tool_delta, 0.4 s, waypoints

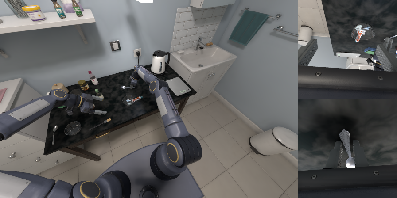R -169 689 694, -41 91 3, -6 0 -100, 20. L -304 537 365, 60 74 31, -45 -1 89, 110. Camera 705, 0 79 62, 100 0 0

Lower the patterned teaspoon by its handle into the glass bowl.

R500500500500500500496 L500500500
